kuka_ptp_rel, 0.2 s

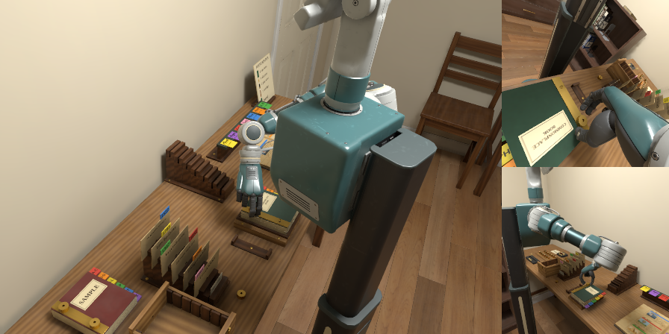R joints 65 48 -101 113 101 -62 -84, 302 -76 77, 0 -1 -100, -77 64 -1, 33, tips 15 23 124, 24 71 125, 7 71 125, -10 41 64, -21 39 58. Torso joints 793. Base. Camera -325 664 955, 53 -60 -60, -70 -71 9

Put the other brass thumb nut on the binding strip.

PTP_REL {A1 1.36, A2 0.41, A3 -0.04, A4 1.06, A5 0.82, A6 -0.46, A7 0.67}
GRIP(33.4)
SET_ring({ring_x 0.1, ring_y -0.9, ring_z 0.9})
SET_little({little_x -0.8, little_y 0.0, little_z 1.2})
SET_torso({t1 0.9})
